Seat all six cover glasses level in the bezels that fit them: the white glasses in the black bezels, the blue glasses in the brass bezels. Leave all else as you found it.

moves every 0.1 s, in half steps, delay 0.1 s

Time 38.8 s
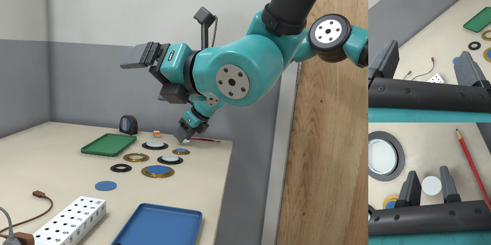C513 R503575527452582531555501583034 L484514399424513563558557558094

R465442447500496498500
R448472425500494498500
R440490412500492498500
R440498412500492498500
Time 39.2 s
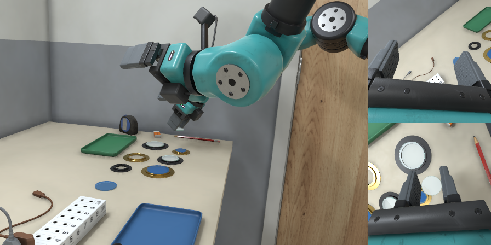C513 R494564513452582529552500585034 L484514399424513563558557558094

R442502412498494498500
R440500412498494500500
R440500412500492500500
R440500410500492498500
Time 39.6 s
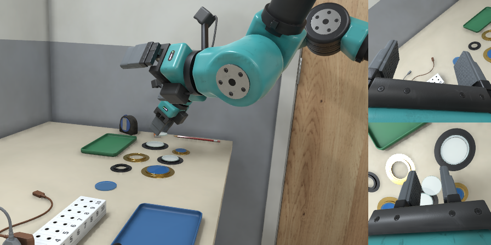C513 R480563494451583526547500588034 L484514399424513563558557558094

R440500412498494498500
R442502414498494500500
R450506423500492500500
R456510435500492498500
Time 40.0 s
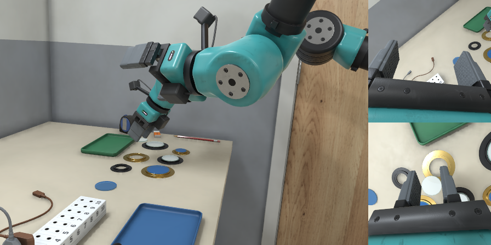C513 R468564475451584523543501590034 L484514399424513563558557558094

R467522451
R475534463
R483540474
R490540484500498500500
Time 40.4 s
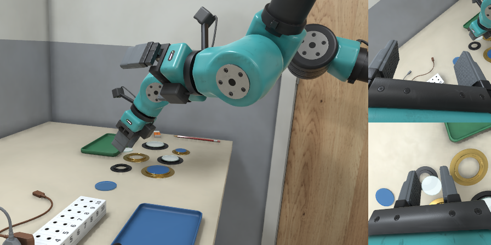C513 R461569465451584521540500592034 L484514399424513563558557558094

R494530492
R496518496
R498510498
hold
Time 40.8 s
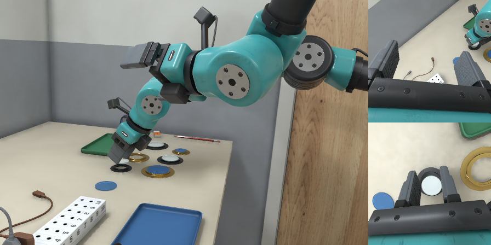C513 R459575463451584521539500592034 L484514399424513563558557558094

R500500500
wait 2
R500502500500500498500
R500506498498500494500
R500508498498500492500
